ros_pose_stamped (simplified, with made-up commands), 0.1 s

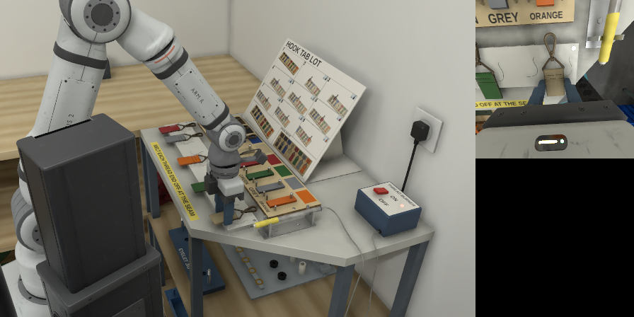R -43 -366 824, 0 1 -100, -95 30 0, 38. Base. Camera -694 226 1533, 61 -59 -53, -68 -73 3
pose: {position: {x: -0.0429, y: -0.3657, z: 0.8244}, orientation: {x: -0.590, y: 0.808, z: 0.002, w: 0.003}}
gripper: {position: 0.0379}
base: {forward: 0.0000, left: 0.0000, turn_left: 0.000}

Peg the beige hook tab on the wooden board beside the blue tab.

pose: {position: {x: -0.0430, y: -0.3657, z: 0.8352}, orientation: {x: -0.590, y: 0.808, z: 0.002, w: 0.003}}
gripper: {position: 0.0289}
